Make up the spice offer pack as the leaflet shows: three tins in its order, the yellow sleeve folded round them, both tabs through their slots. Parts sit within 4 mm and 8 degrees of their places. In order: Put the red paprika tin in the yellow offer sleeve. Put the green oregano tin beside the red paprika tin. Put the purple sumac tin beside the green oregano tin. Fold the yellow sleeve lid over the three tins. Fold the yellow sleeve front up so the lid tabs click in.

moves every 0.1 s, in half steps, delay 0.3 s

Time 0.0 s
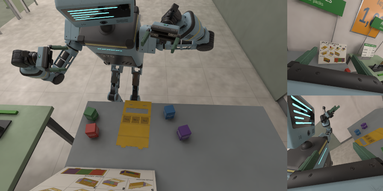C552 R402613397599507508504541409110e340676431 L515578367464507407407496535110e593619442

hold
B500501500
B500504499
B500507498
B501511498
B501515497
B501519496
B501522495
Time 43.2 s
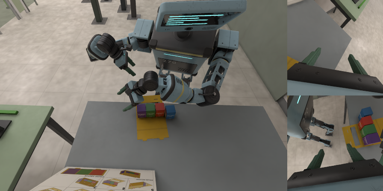C552 R489640404555583504507501400073e420642449 L472655357429571496466471589089e581645358

B484537500
B484536501
B485534500
B486531500
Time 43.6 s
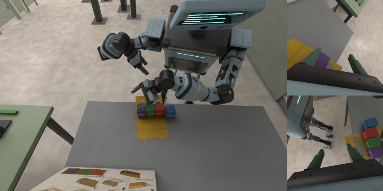C552 R507640406555583504507501400073e438642451 L491655359429571496466471589089e599645360

B487528500
B489525501
B490523501
B492519500
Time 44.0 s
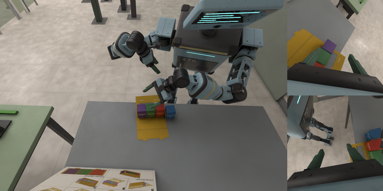C552 R523640407555583504507501400073e454642453 L506655361429570496466471589089e615645362

B494515500
B495511500
B497506500
hold
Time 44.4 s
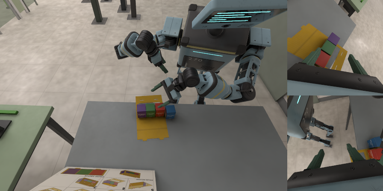C552 R533640408555583504507501400073e465642454 L517655362429570496466471589089e626645364

hold
hold
hold
hold
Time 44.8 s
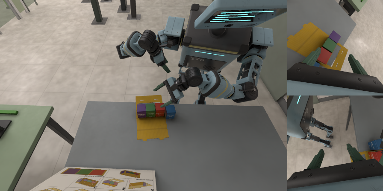C552 R535640409555583504507501400073e468642454 L519655362429570496466471589089e630645364

hold
hold
R491500490501506502497 L501504498500500500476
R479500477503512503492 L503508497500500500460
R464500460505520505500 L505514496500500500460
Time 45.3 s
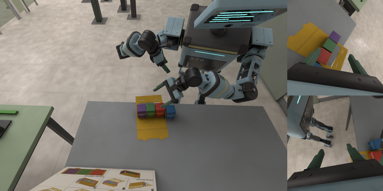C552 R535640409555583504507501400073e468642454 L519655362429571496466471589089e630645364

R451502445506528507494e499486496 L505516496500500500468
R444502435506532507500e498480494 L503514497
R439500432507534509494e497472497 L501510498
R437500430507536509500e501474487 L500506500
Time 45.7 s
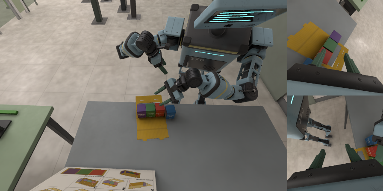C552 R531640404554584501498503400065e468642453 L520657361429571496466471589051e631646364

R437500430505536509494e502476485 L500502500
R441504429505536509500e506482476
R445504428507536509497e507480473
R457514427507536510500
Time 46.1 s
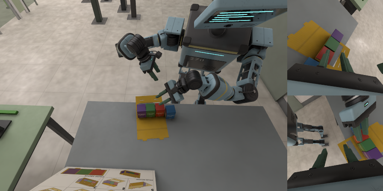C552 R518640389548587493473507404053e468637451 L520659361429570496466471589034e631647364

R468524424507536510500
R482534422507536509500
R490540420505536509500
R496544418505536509500
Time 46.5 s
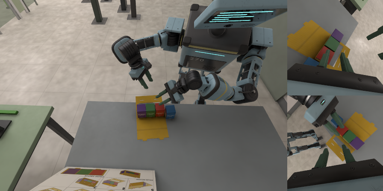C552 R506642374540591486448510415044e470633445 L520659361429571496466471589034e631647364

R498544418507536509500
R496544420507536509500
R496544420507536509500
R496544420505536511500
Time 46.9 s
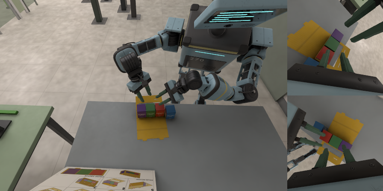C552 R503650357530594482427510432044e475634434 L520659361429571496466471589034e631647364

R498544419505536511500
R498544419507536509500
R498544419507534509500
R498542424505532509500
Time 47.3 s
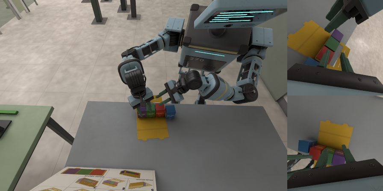C552 R502659340518596481411508454044e483634422 L520659361429571496466471589034e631647364

R499540428504532507500
R498544442504526507500
R500546456502518506500
R499542475501512504500
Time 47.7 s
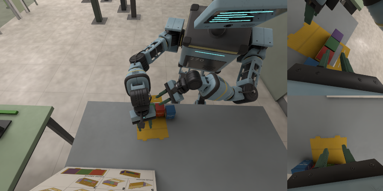C552 R501669324507598483402504479044e497632408 L520659361429571496466471589034e631647364

R499530490
R501516496
hold
R502502499
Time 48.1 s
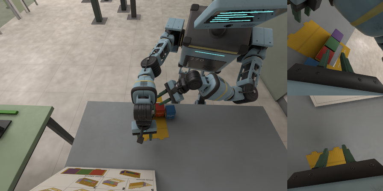C552 R501678315502599485400501494044e512631399 L520659361429571496466471589034e631647364

hold
hold
R500506500498500501497 L500506500
R499512502 L500514500
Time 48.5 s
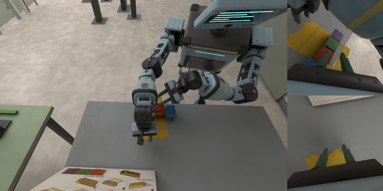C552 R501680314501599485400500494044e513631398 L520659361429571496466471589034e631647364

R497520505500498500492 L498522501498498499500
R499522504500498500491 L498524501
R501520504 L498518501
R498512501 L499510498
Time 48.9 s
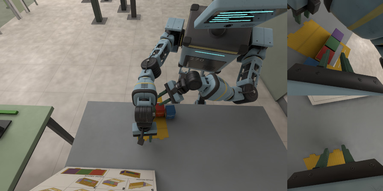C552 R501682314501599484400500494041e511633399 L520660361429571496466471589034e632648364

hold
hold
hold
R500508500500500500469
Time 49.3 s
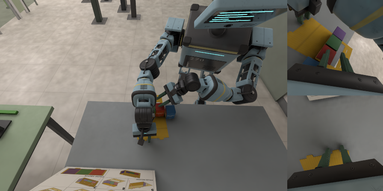C552 R500685315501599484400500493032e510635400 L520664361429571494465472589034e632650364

hold
hold
hold
R498502499498500499500
